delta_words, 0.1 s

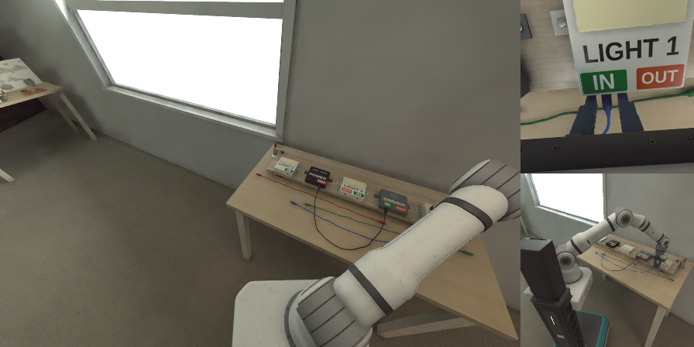R 732 692 379, 0 100 1, 88 0 -47, 25. Base. Camera 1551, 0 70 71, 100 0 0

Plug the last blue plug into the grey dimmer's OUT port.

R left 3 up 13 near 1
